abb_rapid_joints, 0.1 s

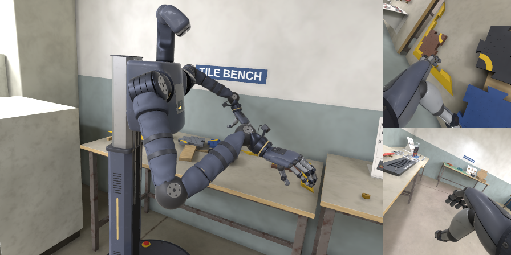R joints 23 28 -34 121 -15 -85 70, 575 -201 184, 50 2 -87, 76 -49 43, 70, tips 15 4 124, 21 89 125, 4 89 126, -12 89 121, -28 91 108. L joints 53 103 -79 99 116 -42 -51, 360 549 119, -13 12 -98, -83 53 17, 96, tips 15 37 106, 21 -130 107, 4 -130 108, -12 -130 104, -31 -125 83. Torso joints 690. Base. Camera 380 -1031 530, -19 95 -24, 98 21 6
T_ROB_R: MoveAbsJ [23.4,28.0,-33.9,121.1,-15.1,-85.3,70.4], vmax, fine, tool0;
T_ROB_R: g_MoveTo 69.8;
T_ROB_R: Set_thumb [14.8,4.2,124.4];
T_ROB_R: Set_index [20.6,88.9,125.3];
T_ROB_R: Set_middle [4.1,89.0,125.5];
T_ROB_R: Set_ring [-12.4,89.4,121.5];
T_ROB_R: Set_little [-27.7,91.2,108.3];
T_ROB_L: MoveAbsJ [53.1,102.9,-79.4,98.7,116.2,-42.5,-51.1], vmax, fine, tool0;
T_ROB_L: g_MoveTo 96.0;
T_ROB_L: Set_thumb [15.2,36.8,105.9];
T_ROB_L: Set_index [21.1,-129.8,107.1];
T_ROB_L: Set_middle [3.9,-129.9,107.8];
T_ROB_L: Set_ring [-12.4,-130.4,104.4];
T_ROB_L: Set_little [-30.7,-125.1,83.3];
Set_torso [690.0];
Set_base [0.0,0.0,0.0];

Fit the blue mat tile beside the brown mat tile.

T_ROB_R: MoveAbsJ [23.3,28.0,-34.0,121.0,-15.1,-85.1,70.5], vmax, fine, tool0;
T_ROB_R: Set_index [20.5,89.1,125.3];
T_ROB_R: Set_middle [4.1,89.2,125.5];
T_ROB_R: Set_ring [-12.4,89.6,121.5];
T_ROB_R: Set_little [-27.6,90.5,108.2];
T_ROB_L: MoveAbsJ [54.5,101.9,-82.9,93.4,124.6,-48.7,-68.1], vmax, fine, tool0;
T_ROB_L: Set_thumb [15.2,36.9,105.8];
T_ROB_L: Set_index [21.2,-130.1,106.5];
T_ROB_L: Set_middle [3.9,-129.9,107.7];
T_ROB_L: Set_ring [-12.5,-130.5,104.3];
T_ROB_L: Set_little [-29.8,-124.9,83.9];
